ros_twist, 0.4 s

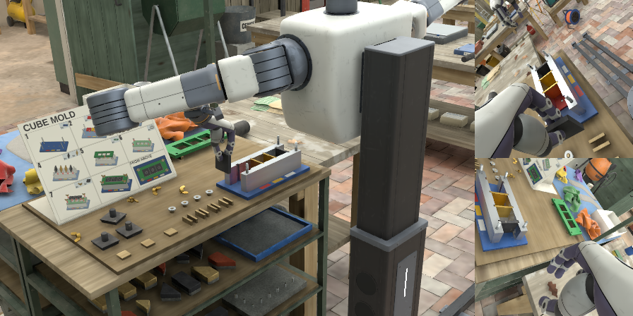R 397 -378 202, 0 0 -100, 74 67 0, 36, tips 15 21 124, 24 72 125, 6 73 125, -10 40 66, -21 39 60. L 394 86 156, 0 1 -100, -3 100 1, 6, tips 15 -35 124, 24 -55 126, 7 -56 125, -9 -41 57, -21 -41 52. Base. Camera -837 1092 861, 69 -59 -41, -67 -75 -4

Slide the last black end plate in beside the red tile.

right_twist: {linear: {x: 0.000, y: 0.000, z: 0.000}, angular: {x: 0.00, y: 0.00, z: 0.00}}
right_gripper: {position: 0.036}
right_thumb: {thumb_x: 0.000, thumb_y: 0.000, thumb_z: 0.000}
right_index: {index_x: 0.000, index_y: 0.000, index_z: 0.000}
right_middle: {middle_x: 0.000, middle_y: 0.000, middle_z: 0.000}
right_ring: {ring_x: 0.000, ring_y: 0.000, ring_z: 0.000}
right_little: {little_x: 0.000, little_y: 0.000, little_z: 0.000}
left_twist: {linear: {x: 0.031, y: -0.182, z: -0.010}, angular: {x: 0.00, y: -0.01, z: 0.00}}
left_gripper: {position: 0.000}
left_thumb: {thumb_x: 0.000, thumb_y: 0.000, thumb_z: 0.000}
left_index: {index_x: 0.000, index_y: 0.000, index_z: 0.000}
left_middle: {middle_x: 0.000, middle_y: 0.000, middle_z: 0.000}
left_ring: {ring_x: -0.002, ring_y: -0.002, ring_z: -0.002}
left_little: {little_x: -0.001, little_y: -0.002, little_z: -0.002}
cmd_vel: {linear: {x: 0.000, y: 0.000}, angular: {z: 0.000}}
